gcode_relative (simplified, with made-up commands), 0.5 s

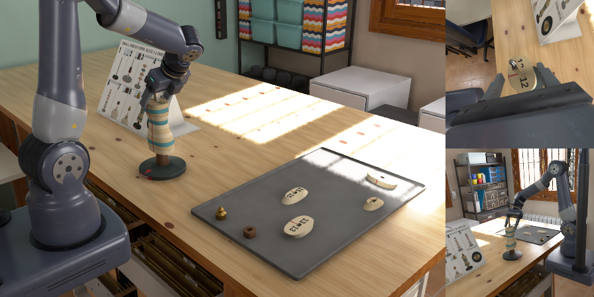R 420 171 224, -6 64 -77, 100 9 0, 72. Base. Camera -228 -888 647, 58 69 -43, 76 -65 -3

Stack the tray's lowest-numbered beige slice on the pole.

G91 G1 X6.4 Y-58.2 Z13.5 A-4.0 B-0.4 C-9.7 S72.2
